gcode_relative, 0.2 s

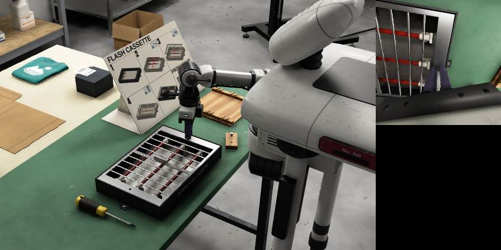R 604 -128 64, 1 0 -100, 41 -91 0, 9. Base. Camera -221 1034 1020, 49 -68 -54, -81 -58 0

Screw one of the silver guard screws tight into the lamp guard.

G91 G1 X0.0 Y0.0 Z0.0 A0.0 B0.0 C-11.4 S0.5
